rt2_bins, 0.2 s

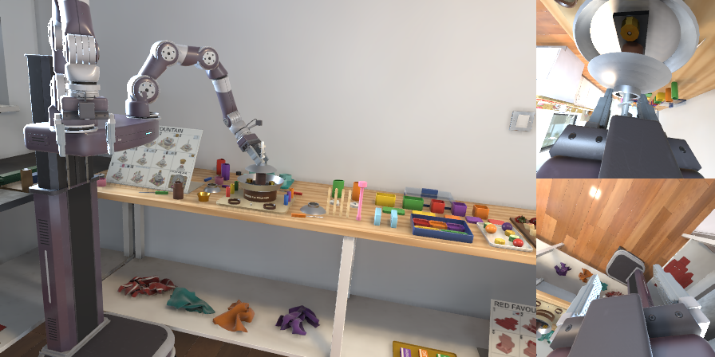R 277 -408 1136, 0 0 -100, -71 -70 0, 94. L 481 409 976, 69 -17 -71, 25 97 1, 45. Base. Camera 922 -1208 1337, -24 94 -25, 96 26 6

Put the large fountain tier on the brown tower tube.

0 128 128 128 128 128 128 0 127 129 124 130 129 128 155 128 128 128
